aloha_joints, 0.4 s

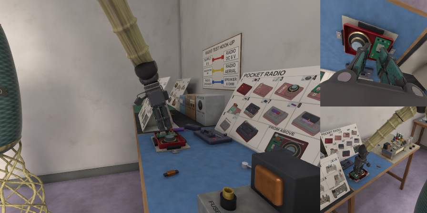R joints 127 -8 41 100 -65 -34 68, 699 189 70, 25 7 -97, -29 96 0, 27. Torso joints 603. Camera 755 -439 239, -11 98 -15, 99 10 -5
[2.219, -0.131, 0.707, 1.752, -1.142, -0.587, 1.193, 0.24, 0.603]

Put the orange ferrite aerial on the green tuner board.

[2.166, 0.082, 0.717, 1.776, -1.109, -0.714, 0.898, 0.27, 0.604]
